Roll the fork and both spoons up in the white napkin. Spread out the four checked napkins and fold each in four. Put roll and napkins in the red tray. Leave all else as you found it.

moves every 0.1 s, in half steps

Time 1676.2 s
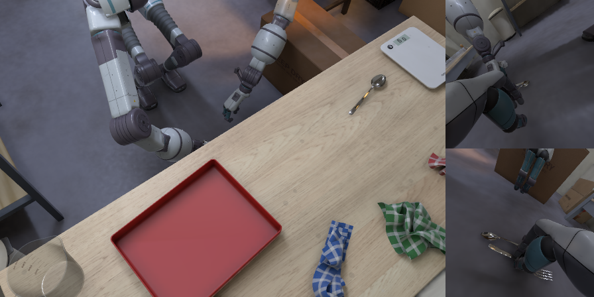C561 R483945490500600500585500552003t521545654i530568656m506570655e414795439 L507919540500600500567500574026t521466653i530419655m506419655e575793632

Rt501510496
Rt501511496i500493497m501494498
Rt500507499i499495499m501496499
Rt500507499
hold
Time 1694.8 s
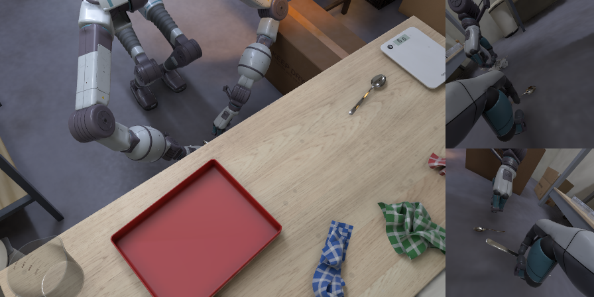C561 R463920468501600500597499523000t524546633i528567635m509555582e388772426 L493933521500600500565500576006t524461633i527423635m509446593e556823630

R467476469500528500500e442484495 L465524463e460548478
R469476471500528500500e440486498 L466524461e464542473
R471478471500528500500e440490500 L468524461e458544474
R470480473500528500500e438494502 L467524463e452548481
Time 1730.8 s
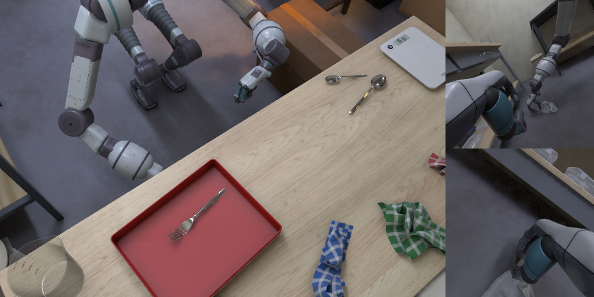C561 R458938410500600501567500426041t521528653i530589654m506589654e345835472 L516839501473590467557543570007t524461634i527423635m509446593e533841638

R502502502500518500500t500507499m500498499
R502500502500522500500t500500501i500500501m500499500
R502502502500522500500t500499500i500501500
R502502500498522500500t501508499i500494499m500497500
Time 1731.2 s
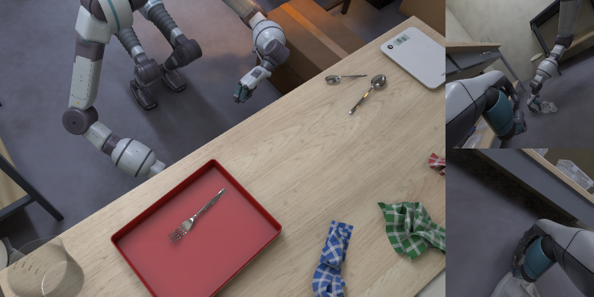C561 R458938410501600501556500417036t521530653i530587655m506587654e347839478 L516839501473590467557543570007t524461634i527423635m509446593e533841638

R502506500498518502500t500501500i500498500m500499500
R502506500498516502500t500503500i500498500
R502506500t499496501i500502501m500500501
R500510502500504500500i500501500
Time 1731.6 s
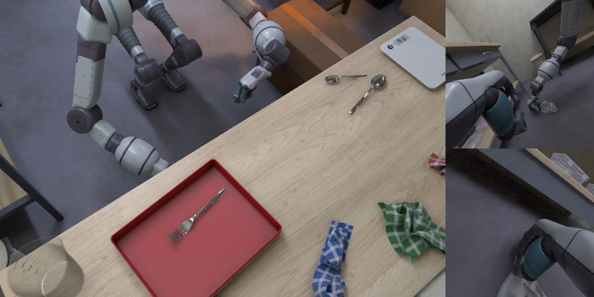C561 R458940410500600500548500412032t522533653i530585655m506586655e349843482 L516839501473590467557543570007t524461634i527423635m509446593e533841638

R500514500
R500520502t500499500
R502520500e510504499
R500518500e508502497
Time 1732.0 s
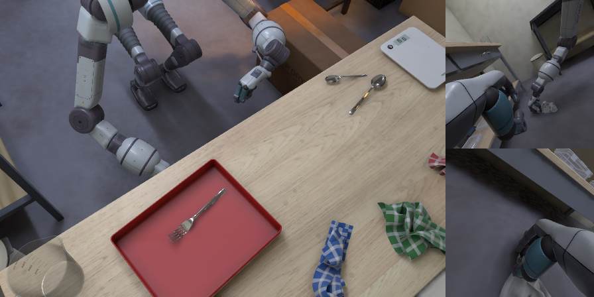C561 R458944410500600500547500412034t521531653i530585655m506585655e351844483 L516839501473590467557543570007t524461634i527423635m509446593e533841638

R500510498
R498504500
hold
hold
R500502500t500503500i500498500m500497500
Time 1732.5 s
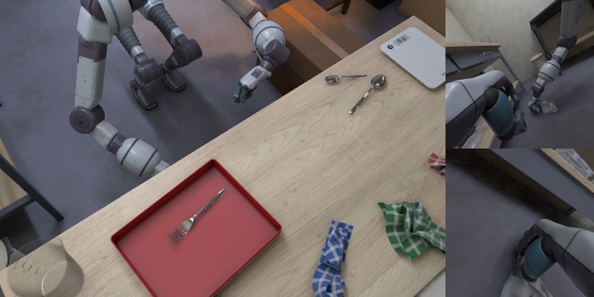C561 R458944410501600500547500412034t521531653i530585655m506585655e351844483 L516839501473590467557543570007t524461634i527423635m509446593e533841638

R500504500t500506500i500495500m500494500
R500504500
Rt500505500i500495500m500494500
Rt500505500i500495500m500494500
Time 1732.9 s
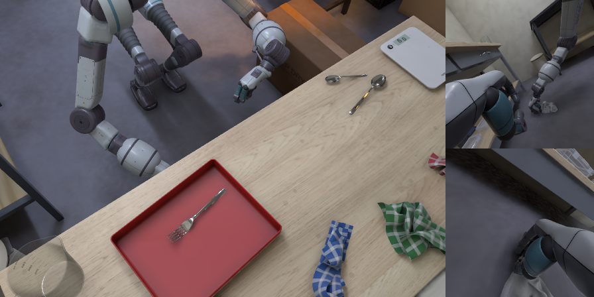C561 R458945410500600500547500412022t521537653i530580655m506579655e352844483 L516839501473590467557543570007t524461634i527423635m509446593e533841638

Rt500505500i500495500m500494500
Rt500505500i500495500m500494500
Rt500505500i500495500m500494500
Rt500505500i500495500m500494499
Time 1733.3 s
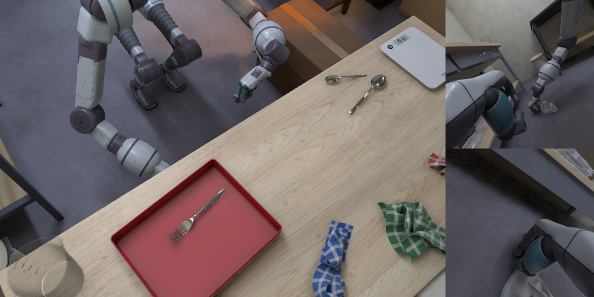C561 R458945410500600500547500412007t522544654i530572655m506570655e352844483 L516839501473590467557543570007t524461634i527423635m509446593e533841638

Rt500505500i500495500m500494499
Rt500505500i500494500m500494500
Rt500505500i500494500m500495500
Rt500505500i500494500m500495500
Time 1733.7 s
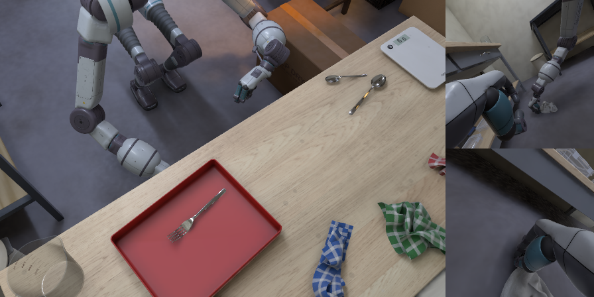C561 R458945410500600500547500412000t522549654i530566655m506563655e352844483 L516839501473590467557543570007t524461634i527423635m509446593e533841638

Rt500506499i500494499
Rt500509498i500494498m500497499
Rt502522492i499486494m501492496
Rt503533485i498479490m501489493
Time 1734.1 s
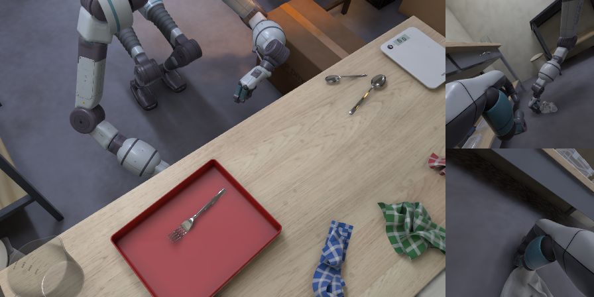C561 R458945410500600500547500412000t522551654i530563655m506562655e352844483 L516839501473590467557543570007t524461634i527423635m509446593e533841638

Rt504536483i498477489m501487493
hold
hold
hold
R502492502m501491495
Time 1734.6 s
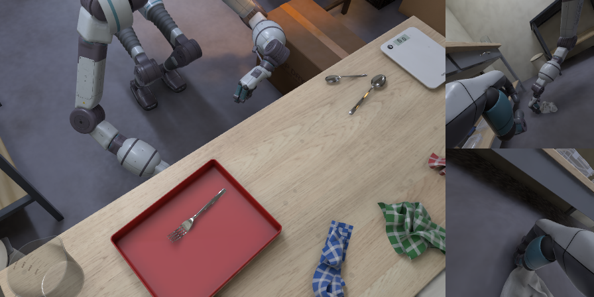C561 R458945410500600500547500412000t522553653i531563655m506559654e352844483 L516839501473590467557543570007t524461634i527423635m509446593e533841638

R504484504
R505476507
R507470507
R509468507
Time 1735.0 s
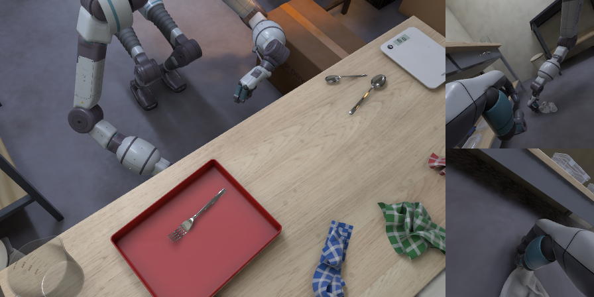C561 R459939411501600500547500412000t522553653i531564655m506559654e350844483 L516839501473590467557543570007t524461634i527423635m509446593e533841638

R509470507
R507474507
R506480505
R504490502
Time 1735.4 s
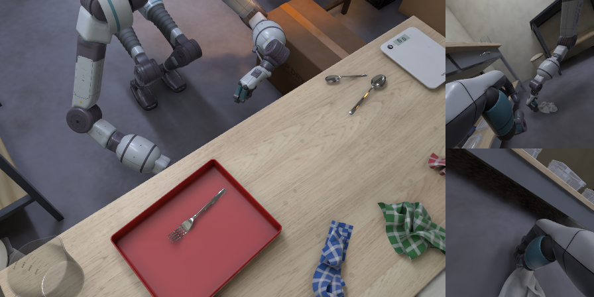C561 R461935413501600500547500412000t522553653i531564655m506559654e349843482 L516839501473590467557543570007t524461634i527423635m509446593e533841638

hold
hold
hold
R495478506500498500500
R493456513500496500500e471482487
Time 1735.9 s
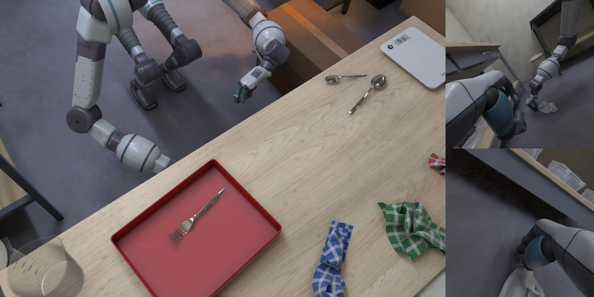C561 R461934413500600500547500412000t522553653i531564655m506559654e348843482 L516839501473590467557543570007t524461634i527423635m509446593e533841638

R490434517500494500500e461474482
R492422521500492500500e458470482
R492410525502492500500e456466480
R489404527502490500500e456462478
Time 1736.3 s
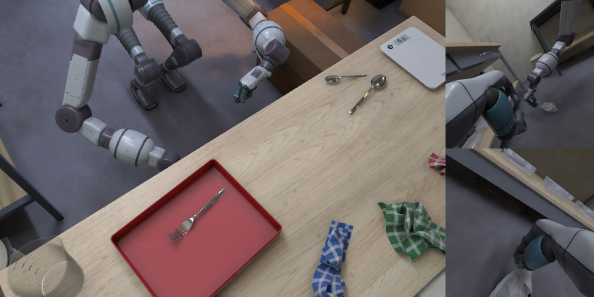C561 R459920417501600499551499414000t522553653i531563655m506559654e339837479 L516839501473590467557543570007t524461634i527423635m509446593e533841638

R489400527502490502500e458460476
R492398525502490502500t504533484e462458472
R496400524502490500500e468460473
R496406522502492500500e472462473
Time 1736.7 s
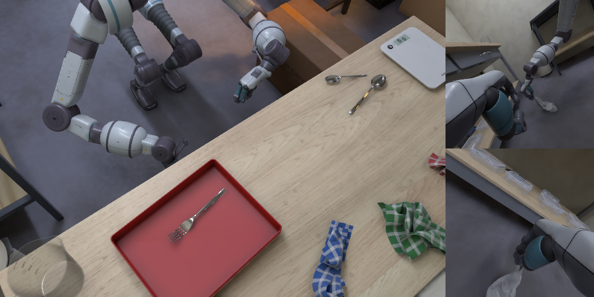C561 R457896423500600500558499418000t522553653i531563655m506559654e330829474 L516839501473590467557543570007t524461634i527423635m509446593e533841638

R498410520502492500500e478464474
R500412518502492500500e484466474
R502412520502490500500e488466475
R502412520502490502500e490468475
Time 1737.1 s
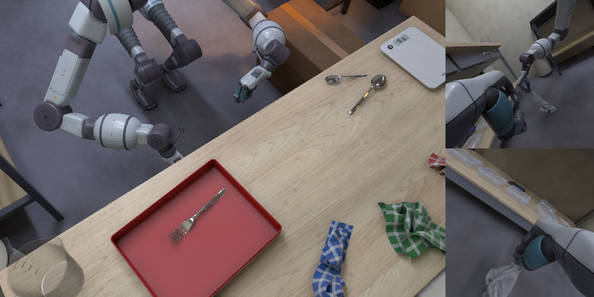C561 R457880427501600500562499421000t522553653i531564655m506559654e326821469 L516839501473590467557543570007t524461634i527423635m509446593e533841638

R502412518500492500500e494468473
R504412518500492500500
R506412519502492500500
R506412519502492500500
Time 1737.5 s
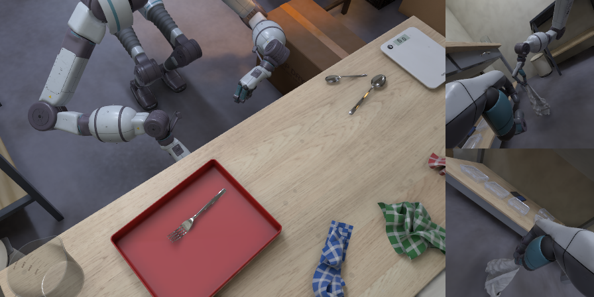C561 R458859431501600500567499426000t522553653i531564655m506559653e325815464 L516839501473590467557543570007t524461634i527423635m509446593e533841638

R506412517502492502500
R507412515502492502500
R509412513502494500500e517474469
R511412513500494500500e521474468
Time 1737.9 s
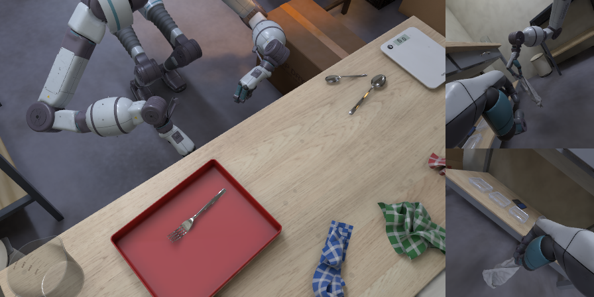C561 R460841435500600500571500429000t522553653i531564655m506559653e328810458 L516839501473590467557543570007t524461634i527423635m509446593e533841638

R513408511500494500500e527476466
R513406507502494500500
R516402503502496500500
R518398504500496500500
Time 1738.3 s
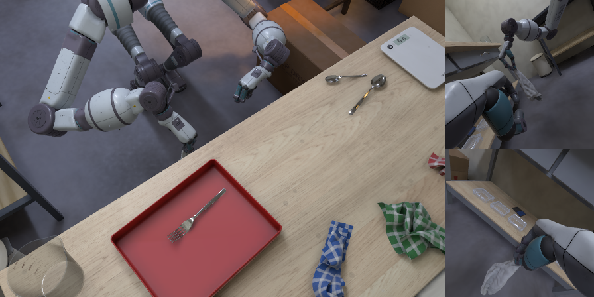C561 R462821436501600500573500432000t522553653i531564655m506559653e334806451 L516839501473590467557543570007t524461634i527423635m509446593e533841638

R520394502500494502500
R520392500
R522394498502496500500e564466456
R522396498500496500500e562462458
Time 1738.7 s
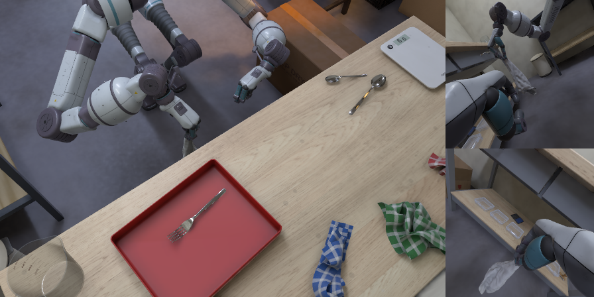C561 R467798437500600500575500434000t522554653i531564655m506559653e347800443 L516839501473591467557543570007t524461634i527423635m509446593e533841638

R522400498500496500500e564458460
R520406498500496500500e560456463
R518416498e538436463
R516428498500496500500e525432468
